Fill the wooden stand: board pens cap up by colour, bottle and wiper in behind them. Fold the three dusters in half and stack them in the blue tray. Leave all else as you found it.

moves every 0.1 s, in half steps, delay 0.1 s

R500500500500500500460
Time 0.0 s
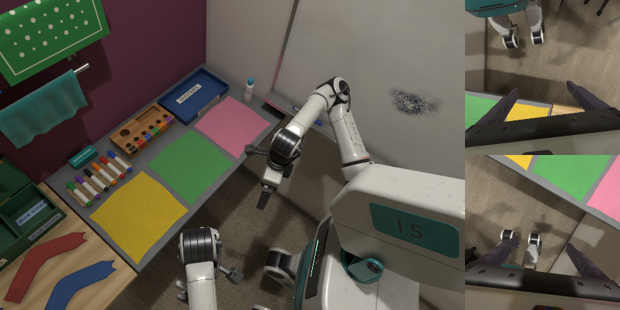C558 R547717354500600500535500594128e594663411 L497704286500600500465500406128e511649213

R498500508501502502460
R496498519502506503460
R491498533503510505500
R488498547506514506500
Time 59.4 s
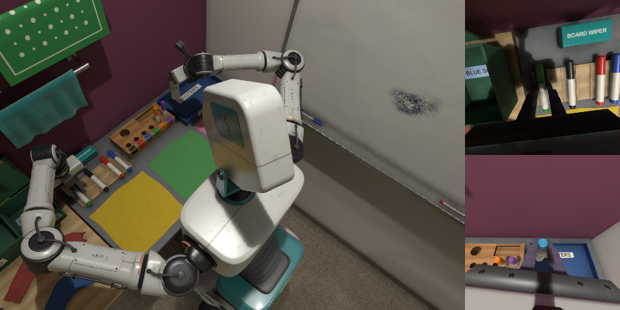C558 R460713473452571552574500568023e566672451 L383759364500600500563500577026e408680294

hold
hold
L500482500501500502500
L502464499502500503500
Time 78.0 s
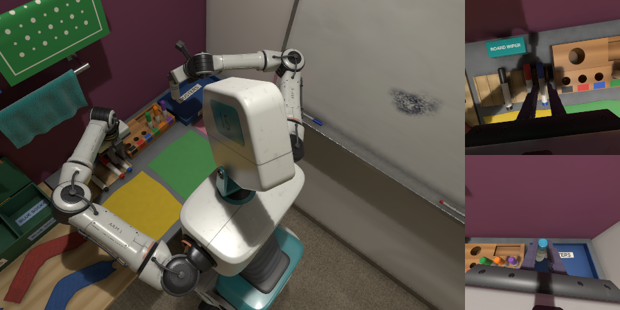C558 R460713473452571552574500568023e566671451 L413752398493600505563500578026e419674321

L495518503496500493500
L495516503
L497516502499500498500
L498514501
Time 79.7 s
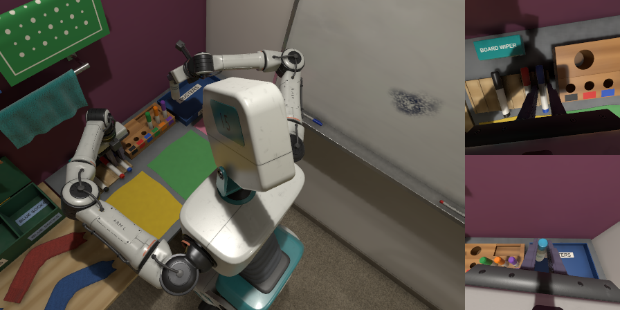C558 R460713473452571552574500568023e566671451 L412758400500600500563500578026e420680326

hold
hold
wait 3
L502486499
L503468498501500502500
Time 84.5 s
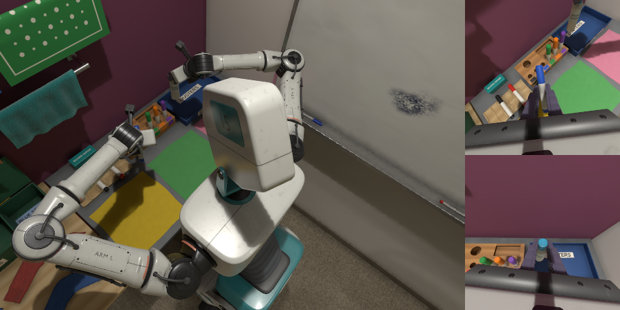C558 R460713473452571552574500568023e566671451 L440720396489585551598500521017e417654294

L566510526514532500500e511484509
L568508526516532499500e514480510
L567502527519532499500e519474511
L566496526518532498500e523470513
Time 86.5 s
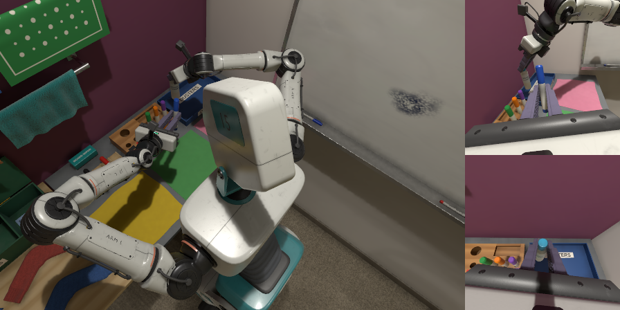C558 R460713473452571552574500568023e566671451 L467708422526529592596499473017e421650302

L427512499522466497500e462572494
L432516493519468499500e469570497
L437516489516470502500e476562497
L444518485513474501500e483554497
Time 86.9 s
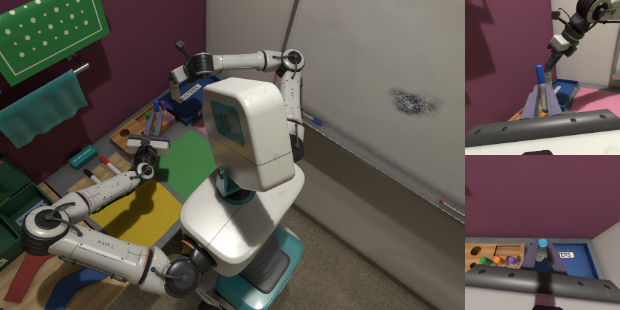C558 R460713473452571552574500568023e566671451 L451711422502512599600500498017e413666300

L451518485510476500500e486550497
L458516485510478500500
L467514486508482502500
L472512487506486501500
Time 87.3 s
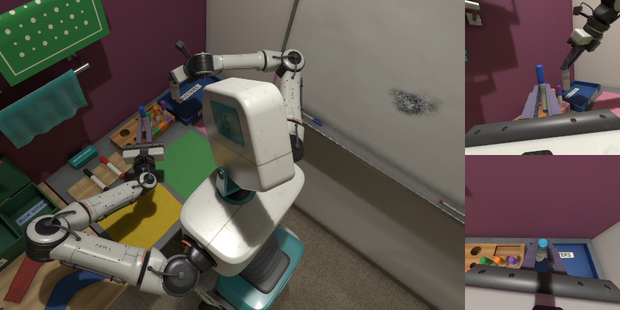C558 R460713473452571552574500568023e566671451 L440714419485505599599500515017e410677300

L479510490503490501500
L488506493503494501500
L495504496
L499502498500498500500
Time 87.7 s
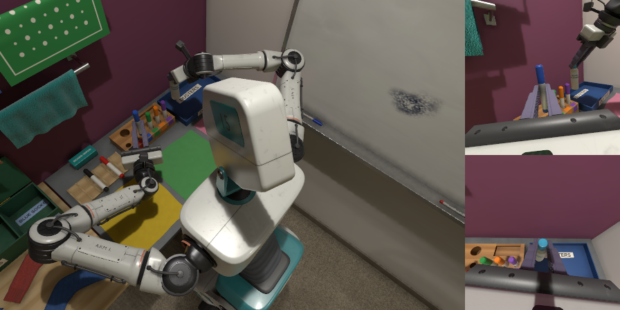C558 R460713473452571552574500568023e566671451 L435716416475500597597500525017e409681300

hold
hold
hold
L497506514
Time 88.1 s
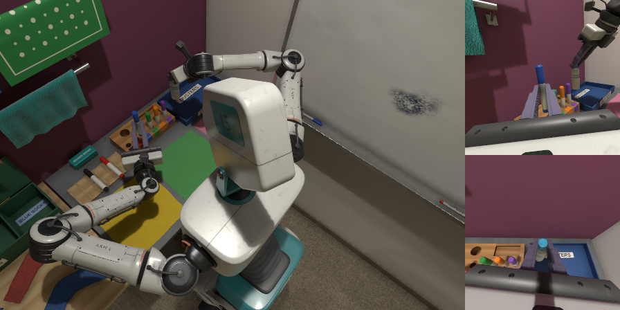C558 R460713473452571552574500568023e566671451 L435717416474500597597500526017e409681300

L495512528
L493518543
L491524552
L491528544
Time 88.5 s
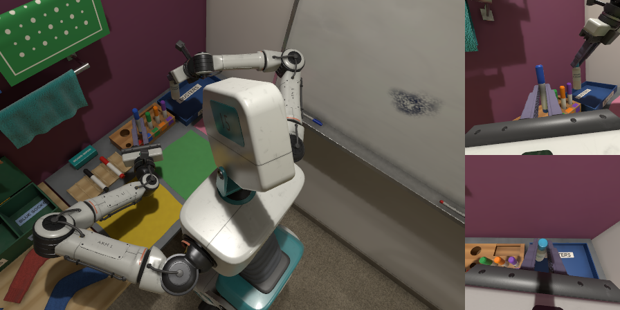C558 R460713473452571552574500568023e566671451 L434719422474500597597500526017e410683305

L496530529501502502500
L498530516
L499532506500500500500
L500526500
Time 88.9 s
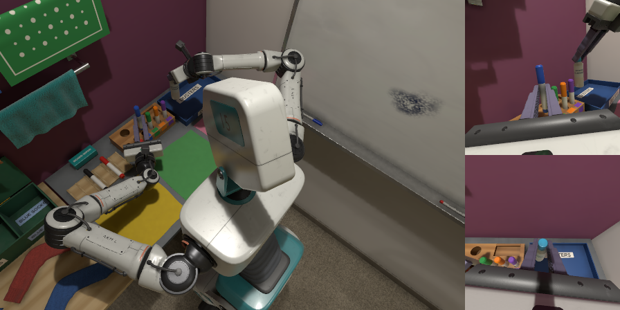C558 R460713473452571552574500568023e566671451 L432725429475500597597500525017e411689311

L500518500
hold
L500502500
hold
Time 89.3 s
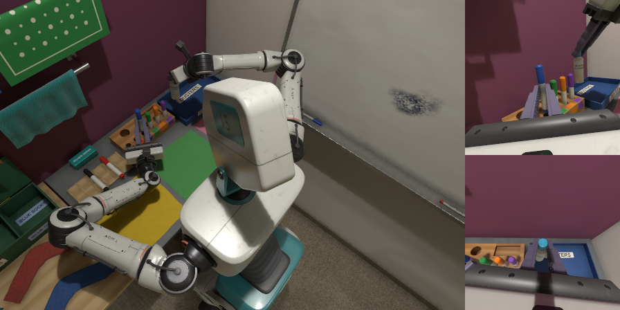C558 R460713473452571552574500568023e566671451 L432730429475500597597500525017e412692312

hold
L499502498
L499504498
L499508498
L499510498
L500510500
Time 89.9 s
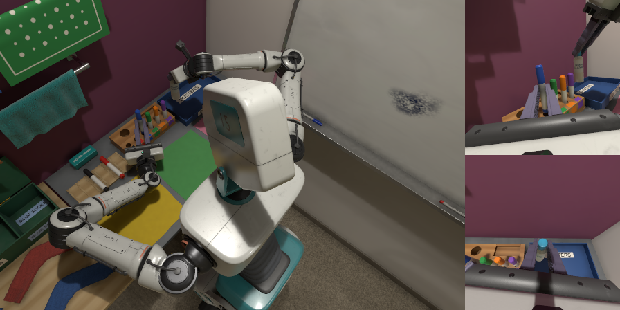C558 R460713473452571552574500568023e566671451 L432731429475500597597500525017e412693311

L500512500
L502512499
L502512499
L500512500
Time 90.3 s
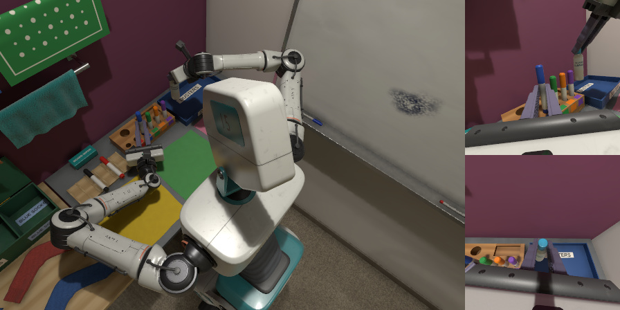C558 R460713473452571552574500568023e566671451 L432733429475500597597500525017e412695312

L500510500
L500512500
L500512500
L500510500
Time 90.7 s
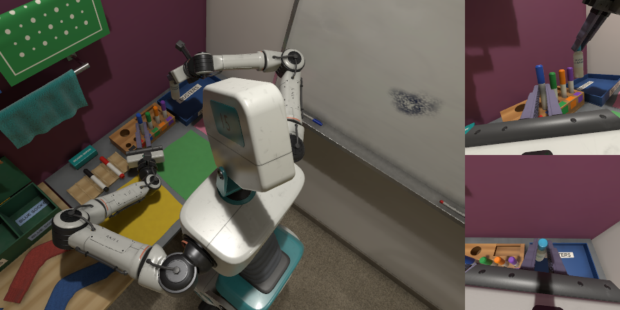C558 R460713473452571552574500568023e566671451 L432736429475500597597500525017e412697312

L500510500
L500512500
L500512500
L500510500e503498508
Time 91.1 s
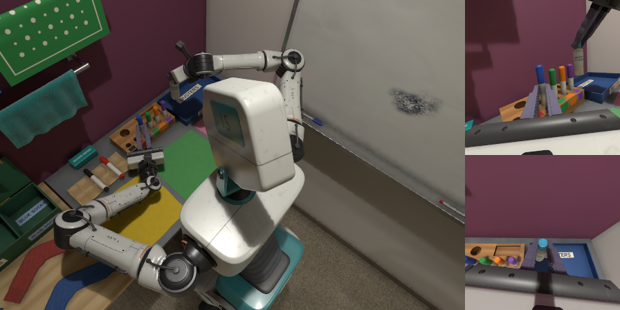C558 R460713473452571552574500568023e566671451 L432738429475500597597500525017e412698312

L500510500e504498509
L500510500e502506503
L500512500e501512497
L500510500e501506502
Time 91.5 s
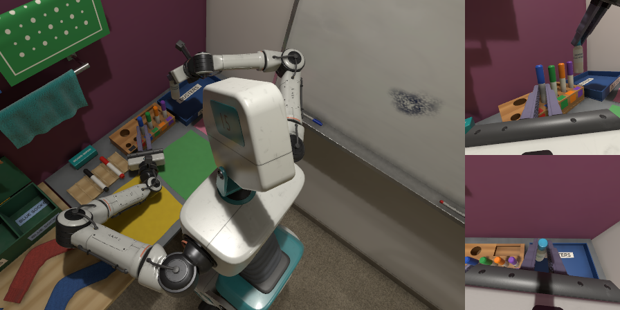C558 R460713473452571552574500568023e566671451 L432741429475500597597500525017e413699313

L500508500e501504502
hold
hold
hold
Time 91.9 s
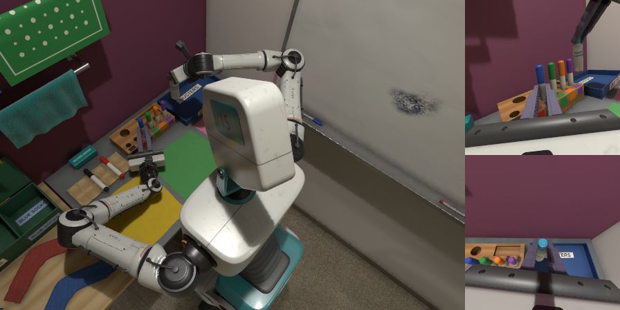C558 R460712473452571552574500568023e566671451 L432742429475500597597500525017e413700314

hold
L500502500499500498510
L500502500499500498509
hold
hold
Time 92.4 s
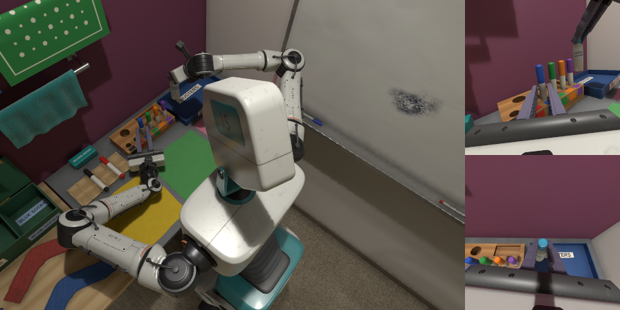C558 R460713473452571552574500568023e566671451 L432743429475500597597500525027e413700313

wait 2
L499498498
L503498486
L508496473
L510482464
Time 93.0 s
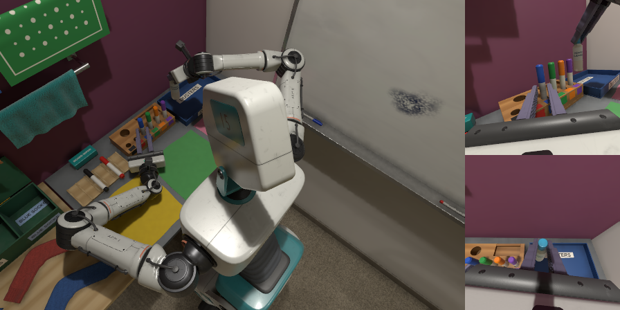C558 R460713473452571552574500568023e566671451 L433743427475500597597500525026e413700313

L510464464
L509446474
L505432487e493452486
L504434495
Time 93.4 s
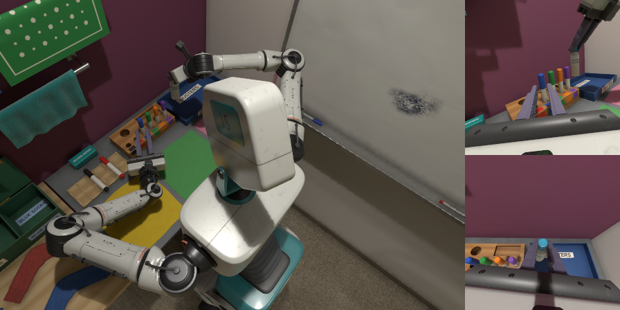C558 R460713473452571552574500568023e566671451 L435733420475500597597500525026e410696307

L502444496
L502458496
L503470498
L502484499
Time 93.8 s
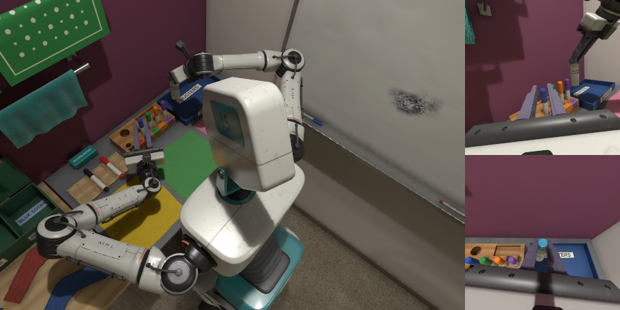C558 R460713473452571552574500568023e566671451 L435722419475500597597500525026e409687304

L500494500
hold
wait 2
L503500501
L508498504501502497500
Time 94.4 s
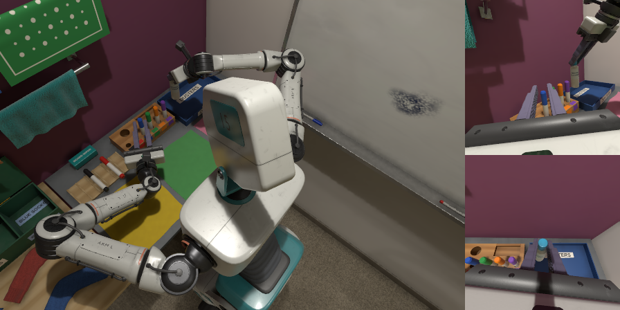C558 R460713473452571552574500568023e566671451 L435721419475500597597500525026e409686304

L516494509503508493500e500494500
L525490515503514491500e501488502
L532488519502520489500e501488497
L542488520501524487500e501492497
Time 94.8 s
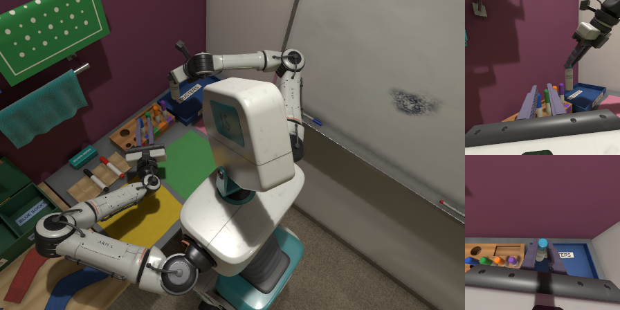C558 R460713473452571552574500568023e566671451 L439720421480500598598495520026e410684304

L550488520500526483500e501488502
L557488520497530481500e502484503
L562494516492534481500e502484499
L561500512488536482500e502484496
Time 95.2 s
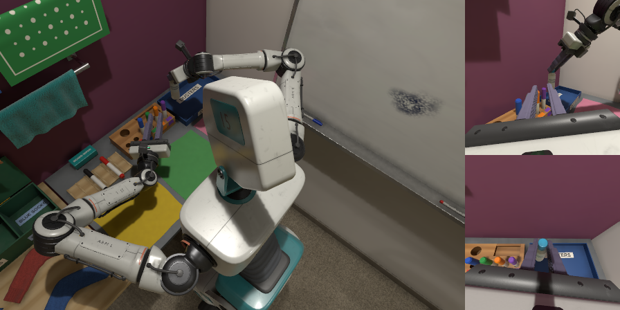C558 R460712473452571552574500568023e566670451 L450717426501501600598483500026e410682305

L562506506482536481500e502484496
L558514497476534482500e502482496
L551526490468532485500e502478496
L536534483461526488500e504480499
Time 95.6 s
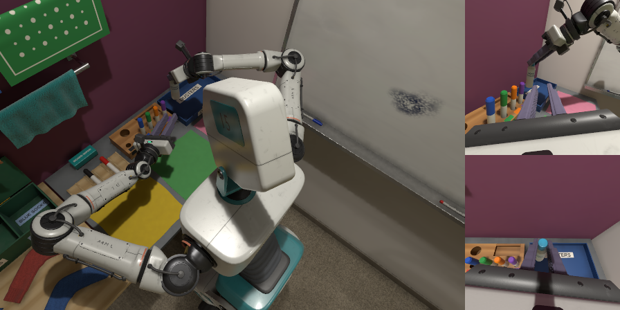C558 R460713473452571552574500568023e566671451 L465719427531515594591465476026e410678304

L522544475456520491500e504482499
L504550471452514496500e504476495
L484554465447504500500e506476498
L468552459446496503500e505478497
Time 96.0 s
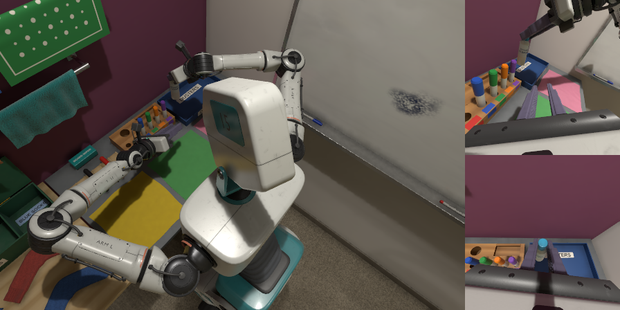C558 R460713473452571552574500568023e566671451 L468729421544543579585452479026e411673303

L446550457445486508500e506478498
L430544453447478511500e506478498
L417534452450472515500e506478498
L409524451452466515500e507478500
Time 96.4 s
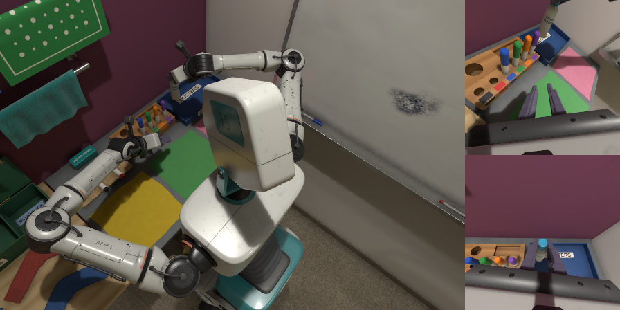C558 R460713473452571552574500568023e566671451 L455739412531574560589455509026e412669302

L403514450459462518500e507480500
L403504450465460519500e506482498
L407494452469458519500e507482500
L414486455475460520500e507484500
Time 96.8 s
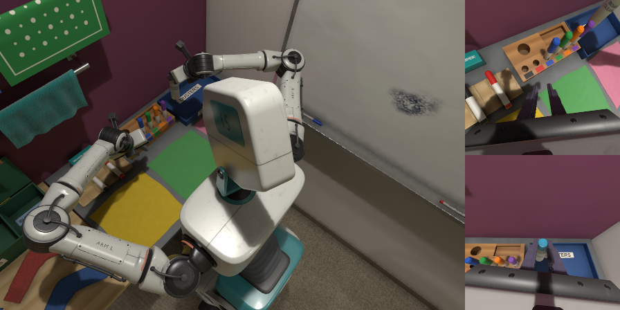C558 R460713473452571552574500568023e566671451 L433741401505591540585475546026e413665302

L425482457479462519500e506486501
L434480460484466516500e506486501
L446482467487472513500e505490504
L458484473491478511500e504494502
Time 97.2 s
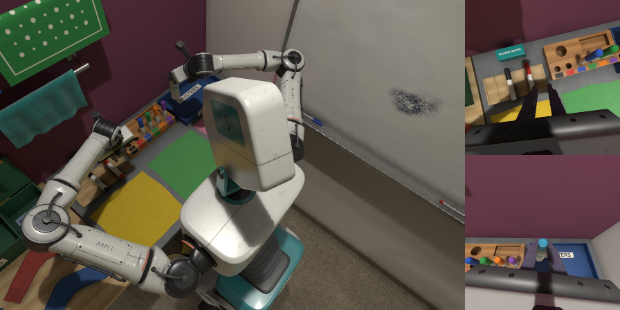C558 R460712473452571552574500568023e566671451 L418738393486595527573491568026e415662301

L473486482494484509500e503494501
L485492488497490507500e501496502
hold
hold
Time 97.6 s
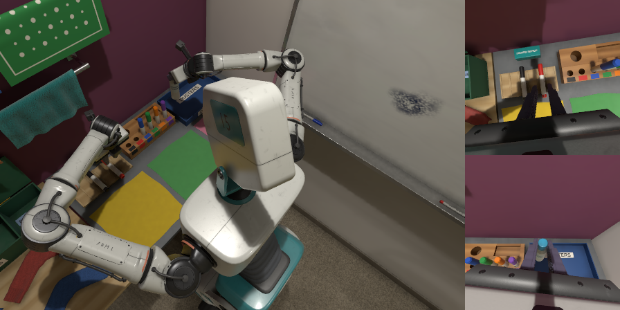C558 R460712473452571552574500568023e566671451 L411735388476595520563499577026e415661301

hold
L500500500
hold
L498508501498500497500
L495518503494500494500
L492530506492500491500
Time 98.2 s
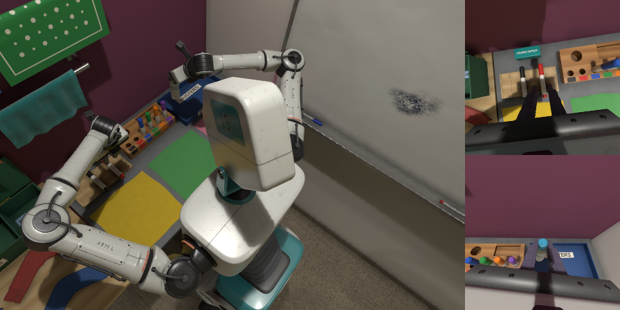C558 R460713473452571552574500568023e566671451 L411735388477595519563500577026e415661302

L493540507492500488500
L490542507491500487500
L490542507489500488500
L491542508490500490500
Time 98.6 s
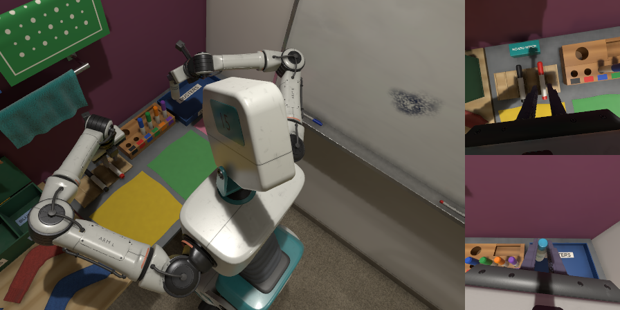C558 R460713473452571552574500568023e566671451 L409743389485598513563500577026e414667307

L491542508490500490500
L490534507490500490500
L492526506492500488500
L493520504493500490500
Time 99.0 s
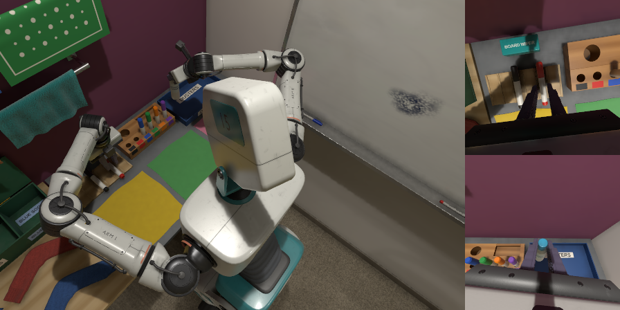C558 R460713473452571552574500568023e566671451 L407752391494600505563500577026e415674314

L496518505496500493500
L499516503498500497500
L497516502497500499500
L497514502
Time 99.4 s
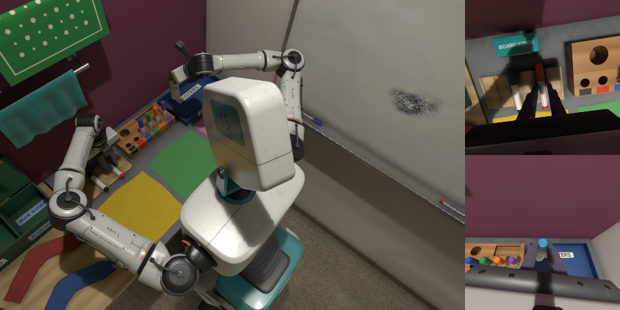C558 R460713473452571552574500568023e566671451 L406756392500600501563500577026e416678318

L498512501499500498500
hold
hold
hold
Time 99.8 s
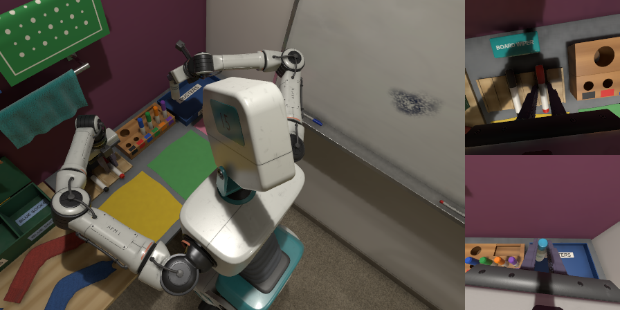C558 R460713473452571552574500568023e566671451 L406759392501600499563500578026e416680319

L500500500501500502474
L500500500
hold
hold
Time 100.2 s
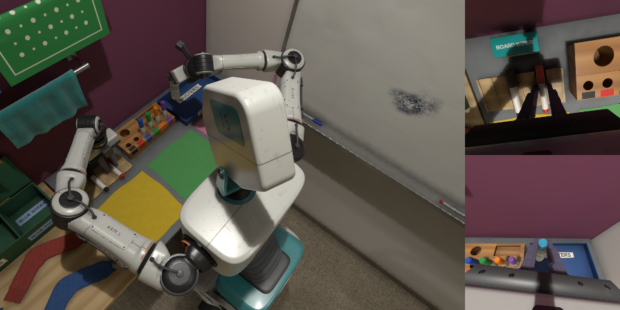C558 R460713473452571552574500568023e566671451 L406759392500600500563500577026e416679319

hold
hold
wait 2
L502482499501500502500
L503462498503500505500
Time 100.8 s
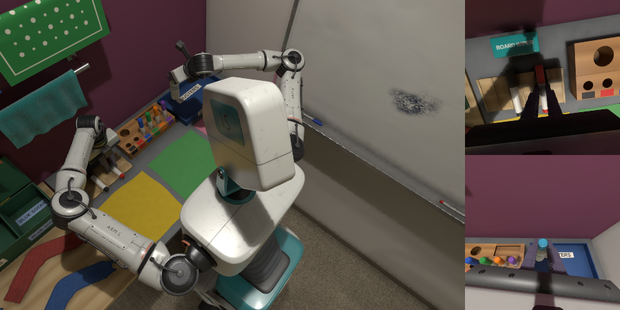C558 R460713473452571552574500568023e566671451 L406759392500600500563500577017e416679319

L508444494510500510500
L515434490513500515500
L522432485515500519500
L524434486516500520500
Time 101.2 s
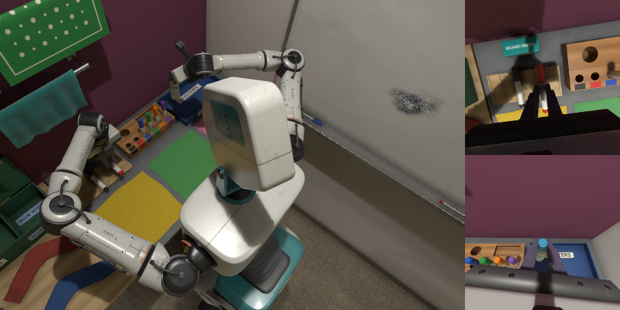C558 R460713473452571552574500568023e566671451 L407750392494600505563500577017e415671312

L524440486518504519500e504450452
L524446489516508516500
L525454490512516511500
L523462494508522509500
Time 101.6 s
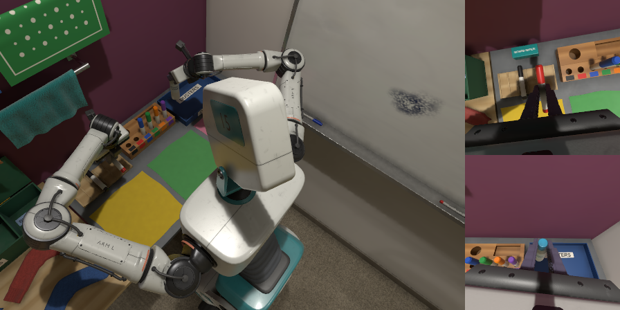C558 R460713473452571552574500568023e566671451 L412735388479596519565500576017e415660301

L522466497507526507500
L524468496509528506500
L524468496509528506500
L522468497508526504500
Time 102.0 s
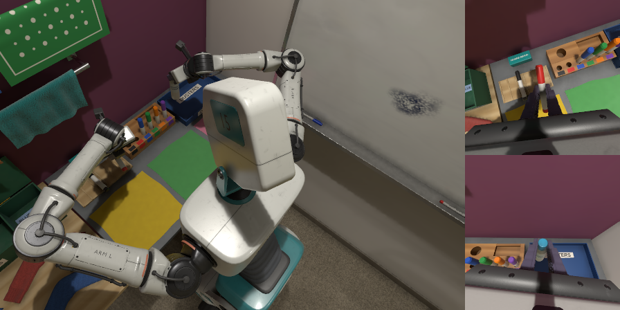C558 R460713473452571552574500568023e566671451 L418726387477592531579499561017e415658293

L521472498506522506500
L518476498505520504500
L513482498504516502500
L509488499504510502500
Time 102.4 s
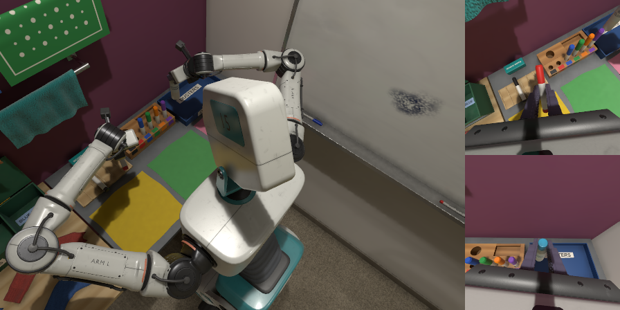C558 R460713473452571552574500568023e566671451 L423720386479589540589500546017e414657288

L504494499
hold
hold
hold
L504502502500502500500
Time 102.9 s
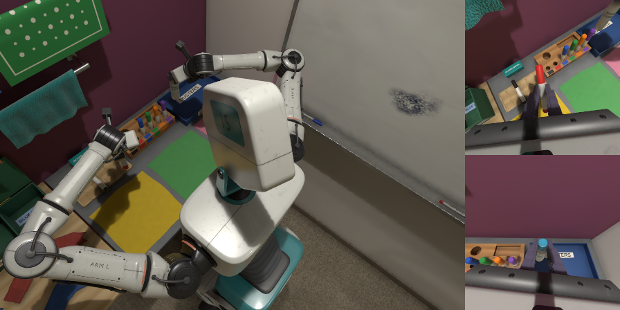C558 R460713473452571552574500568023e566671451 L424718386480588543591500542017e414658286

L509504506501506502500e504494502
L517508510504510502500e504494502
L526512514506514501500e502496503
L534514518506518501500e502496506
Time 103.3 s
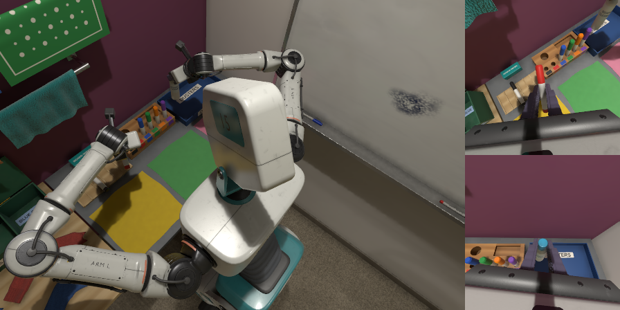C558 R460713473452571552574500568023e566671451 L426719388481588544592500538017e415657286

L542514522508522502500e503496508
L551516526511528502500e503496508
L560514527514532503500e506492508
L563512529514532503500e508488512
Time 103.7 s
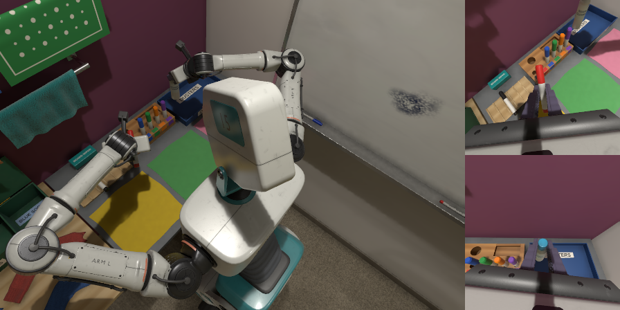C558 R460713473452571552574500568023e566671451 L434722392487585551597500525017e415656288

L566508530516532502500e509486513
L569502531517534500500e513480513
L569496531518534498500e518472512
L563492529519532497500e522468514
